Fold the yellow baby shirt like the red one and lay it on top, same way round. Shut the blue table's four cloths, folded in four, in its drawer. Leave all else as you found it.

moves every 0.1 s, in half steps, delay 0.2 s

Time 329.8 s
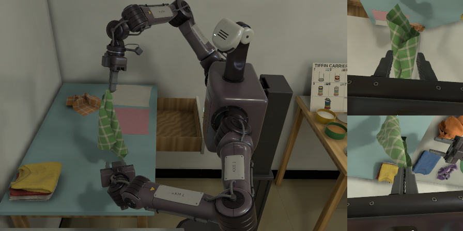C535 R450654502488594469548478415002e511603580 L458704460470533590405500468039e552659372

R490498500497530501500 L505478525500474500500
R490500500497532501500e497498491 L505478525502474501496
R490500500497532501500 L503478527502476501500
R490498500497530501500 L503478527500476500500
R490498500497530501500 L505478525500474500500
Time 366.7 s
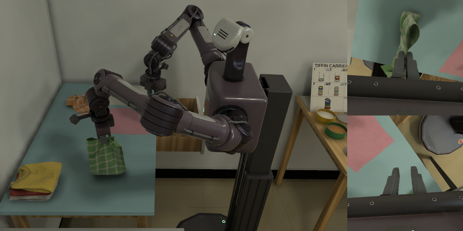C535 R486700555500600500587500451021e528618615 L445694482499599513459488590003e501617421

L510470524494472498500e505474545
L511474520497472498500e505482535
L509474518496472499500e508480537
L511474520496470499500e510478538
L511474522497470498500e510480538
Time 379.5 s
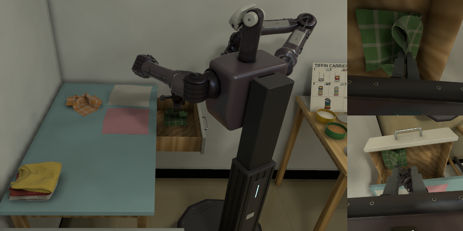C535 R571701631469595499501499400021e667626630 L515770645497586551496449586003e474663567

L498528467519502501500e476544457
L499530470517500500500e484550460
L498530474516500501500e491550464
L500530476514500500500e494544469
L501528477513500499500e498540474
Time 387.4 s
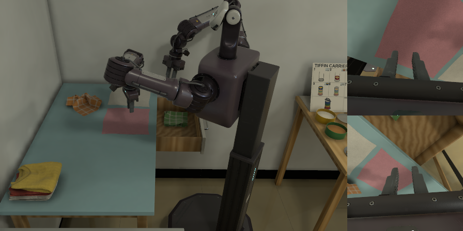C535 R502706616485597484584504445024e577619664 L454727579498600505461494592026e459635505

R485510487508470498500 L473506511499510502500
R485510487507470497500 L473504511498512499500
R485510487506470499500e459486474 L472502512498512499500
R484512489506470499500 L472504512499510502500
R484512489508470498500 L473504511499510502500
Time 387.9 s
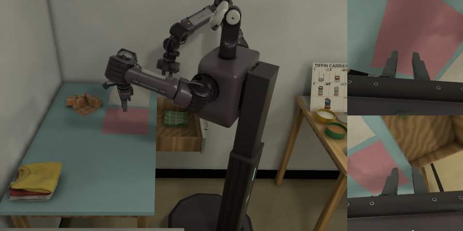C535 R498709613491599487595505469024e565615658 L447728582499600504471496596029e459635511

R484512489508470498503 L473504511498512499500
R482510488506470499500 L472504512498512499500
R482510488506470499500 L472504512497510501500
R484510489508470498500 L472504512499510502500
R484510489508470498500 L472504512499512502500
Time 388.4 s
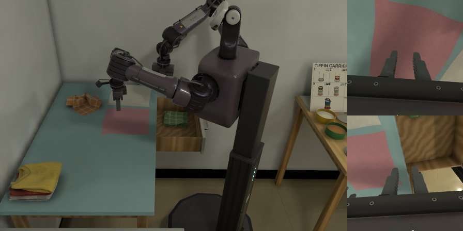C535 R492713610496600491600504499024e555613651 L438730586499600502481498598029e460636518

R485510487507470497500 L473504511498512499500
R484510489506470499500 L473504511498510499500
R482510490507470500500e469494464 L473504511500510500500
R484512489508470498500 L475502512499510502500
R486512488504470498500 L485502507499508502500
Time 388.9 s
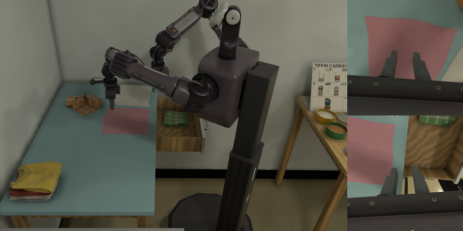C535 R487716607499600497596502528027e546612642 L430732590500600501491499600029e462638525

R489516488500468500500 L496504502
R491518489499468502500 L500504500500500500500
R491516492499472502500 L503504499
R496508495500482500500 L503502499
R499502497
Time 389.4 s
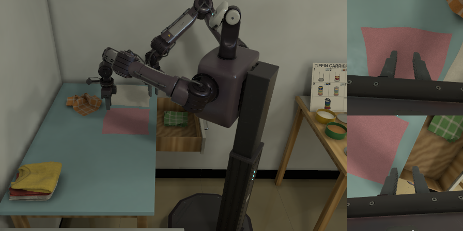C535 R483720604500600500583500555027e541612637 L426733591500600500496500600029e463640529

hold
hold
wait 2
R504498501
L506498499
R504498501
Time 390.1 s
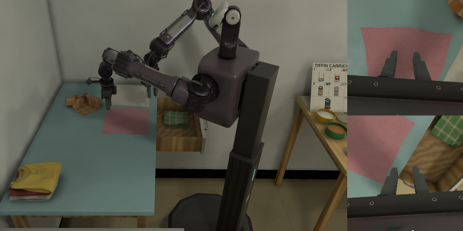C535 R482721604500600500580500560027e540613637 L426733591500600500496500600029e463640529

hold
hold
hold
R496508495500486500500 L501502498
R492516490500474500500 L500504500
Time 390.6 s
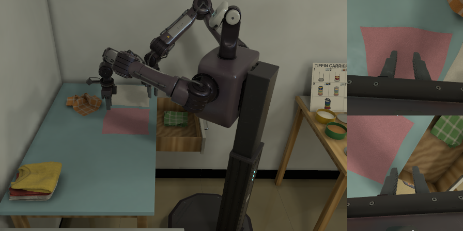C535 R482721604500600500579500561027e540612637 L427733591500600500496500600029e462640529

R489518488502470501500 L500504500
R488518489502468501500e480504476 L503504499
R491518489500468500500e481504478 L503504499
R491516489500468500503 L503504499
R491516489499468502500e481518492 L500504500
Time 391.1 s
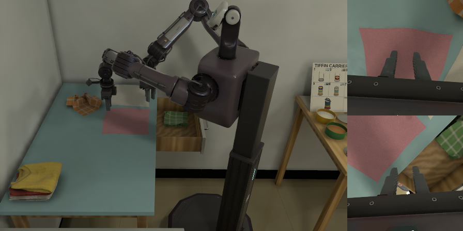C535 R479726601500600500560500580027e536614632 L426735592500600500496500600029e463641529

R491518489499468502500e481524499 L500504500
R490518490500470500500e478522492 L502504501
R489518488500470500503 L503504499
R489518488500468500500e481520489 L501504498
R492516487500468500500e482524495 L501504498
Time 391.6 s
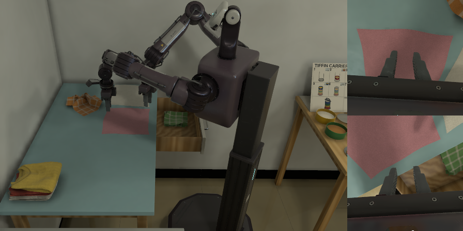C535 R476732598500600500534500594030e531618629 L426736592500600500496500600029e463642530

R491516489500470500500e482520490 L503504499
R490518490500470500500e483516486 L502504501
R490518490499468502500e484520489 L502504501
R491520489499470502500e483526496 L502508501
R496534492500482500500e480540501 L503526499
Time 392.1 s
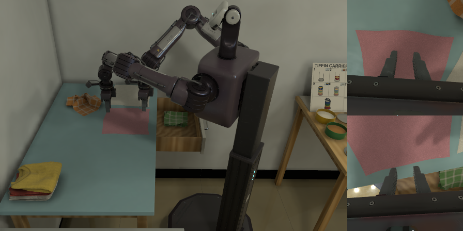C535 R472737595500600500503500600030e527622626 L425738592500600500496500600029e463643531

R501550498e479554510 L503546499
R502556501e480554508 L503558499
R502554501e483550508 L503554499
R504536501e489542509 L504534498
R504516501e494528508 L504516498
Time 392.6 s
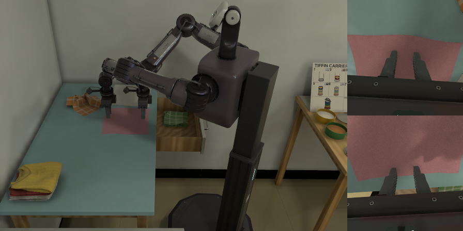C535 R471750594501600500495500600030e522634628 L425750592500600500496500600029e462650533

R504508501 L504508498
R503510499 L504508498
R503510499 L503508499
R502508501 L503508499
R502504501 L503504499
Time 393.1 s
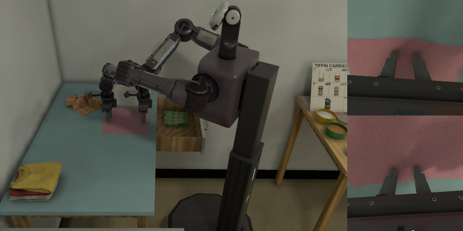C535 R471754594500600500495500600030e521639629 L425754592500600500496500600029e462652534

hold
hold
R503502499500500500494 L503502499500500500495
hold
R502502501500500500494
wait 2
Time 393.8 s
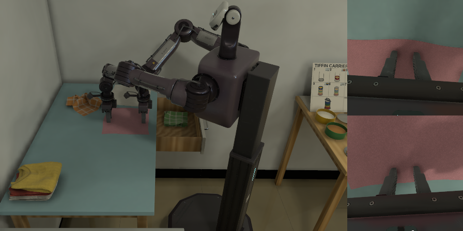C535 R471754594500600500495500600029e521639629 L425754592500600500496500600029e462653534

R503502499
R503502499500500500495 L504502498500500500495
hold
hold
hold
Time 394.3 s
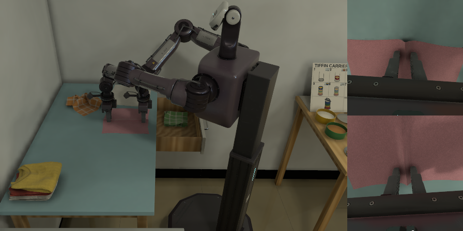C535 R471754594500600500495500600019e521639629 L425754592500600500496500600019e462653534

R503502499502500501494 L503502499500500500495
hold
hold
hold
R504502501500500500497 L504502498500500500495
hold
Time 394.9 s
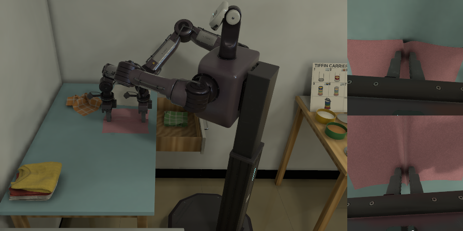C535 R471754594500600500495500600013e521639629 L425754592500600500496500600014e462653534

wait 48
R503502502500500500496 L503502499500500500497
hold
hold
R503502502500500500504 L503502499500500500505
hold
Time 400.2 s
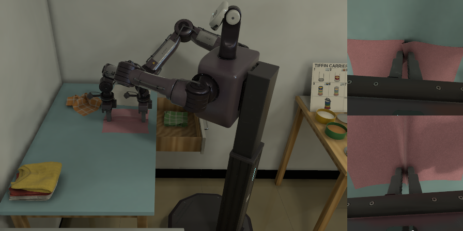C535 R471754594500600500495500600003e521639629 L425754592500600500496500600008e462653534

hold
R504502501500502500495 L504502498500500500495
hold
hold
hold
hold
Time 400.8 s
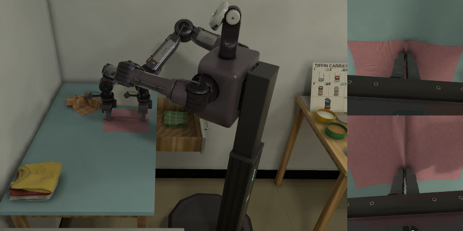C535 R471754594499600500496500600002e521639629 L425754592500600500496500600004e462653534

hold
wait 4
R504500501 L503500499
R504488501 L503488499
R503476499 L503476499
R503468499 L502468497
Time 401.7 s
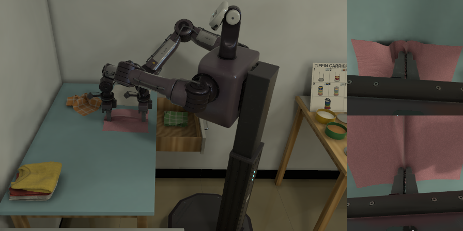C535 R471754594500600500496500600002e521638630 L425754592500600500496500600002e462652534

R506466499 L504466498
R504466501 L504466498
R503470499 L503468499
R503482499 L503482499
hold
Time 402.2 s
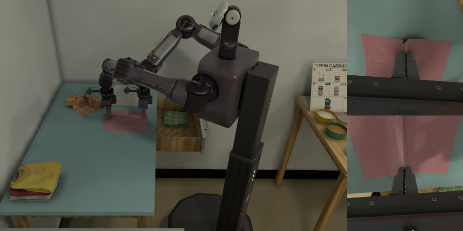C535 R471746594499600500496500600002e523633630 L425746592500600500496500600002e462647532

hold
hold
hold
R506480499 L506478499
R508460498 L507458497
R510452500 L509452497
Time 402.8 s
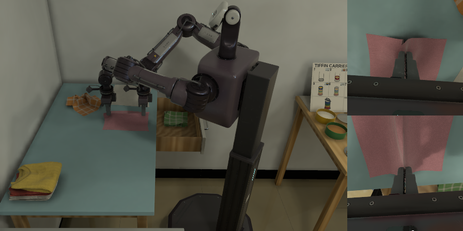C535 R471743594500600500496500600002e524632631 L425743592500600500496500600002e462646531

R510454500 L509454497
R509454501 L509454497
R511456498 L512456496
R525466488 L525466488
R541476480 L540476477
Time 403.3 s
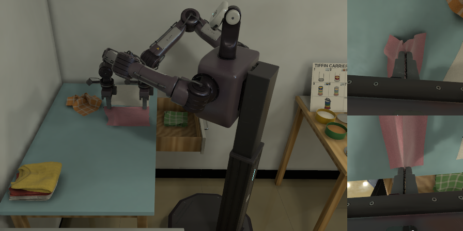C535 R473730594499600500496500600002e529624632 L427730592500600500496500600002e462639528

R547480474e512482501 L548478472
R548480472 L548478472
R548480472 L546480471
R543482476 L544484475
R526490487 L527490485
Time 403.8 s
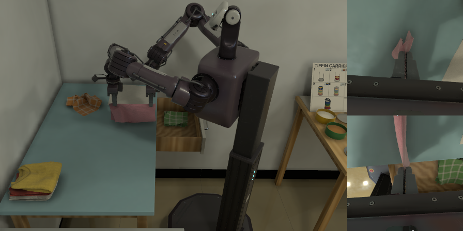C535 R484725588499600500496500600002e533619634 L438725585500600501496499600002e461634516

R511496495
hold
L502500501
hold
R504500501
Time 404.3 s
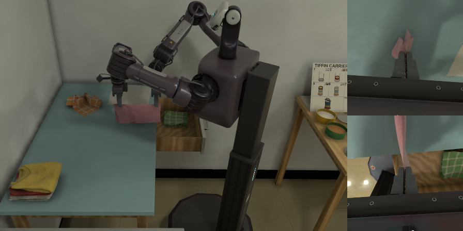C535 R488723585500600500496500600002e534618635 L442723583500600500496500600002e461633513

hold
R504500501
hold
hold
hold
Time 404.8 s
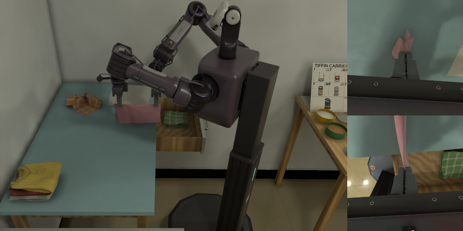C535 R488723585500600500496500600002e534618635 L442723583500600500496500600002e461633513

hold
R505516511494500498500 L504514512497500501500
R505532525488500499500 L503530524494500501500
R503538538486500500500 L502538536494500501500e508516559
R502536543484500499500 L501536544
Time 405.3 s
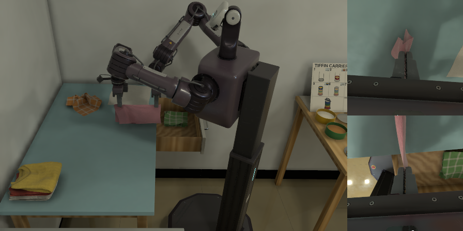C535 R488727587500600496496504600002e534621639 L442727585500600498496502600002e461635518

R502536543484500499500 L502536543497500501500
R502534540484500501500 L500534539494500501500
R501532537486500500500 L499532536
R501530534488500499500 L501528534497500501500
R500528532488500499500 L500528532
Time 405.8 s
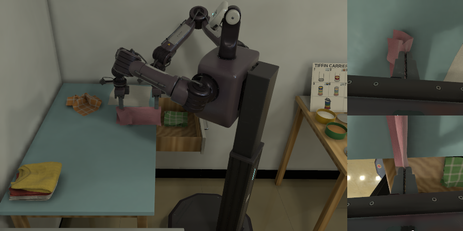C535 R488737599501598481496519598002e540629651 L442737597500600494496506600002e464641534

R500528532488500499500 L500528532497500501500
R502528533488500499500 L500528529
R502528533487500501500e517542529 L500528532499500502500
R501528530487500501500e519554532 L500528529497500501500
R500526529487500498500e513550523 L501526527496500502500
